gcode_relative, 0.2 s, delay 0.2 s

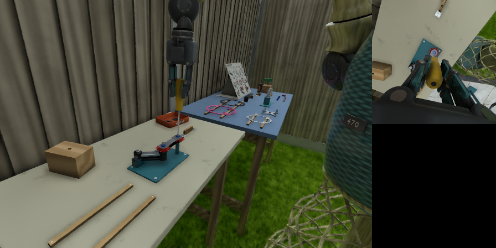R 620 -186 239, 0 0 -100, -96 29 0, 24. Camera 609 415 369, -2 -93 -38, -100 0 6

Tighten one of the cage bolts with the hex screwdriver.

G91 G1 X0.3 Y-0.4 Z-0.6 A-0.1 B0.0 C22.1 S0.0
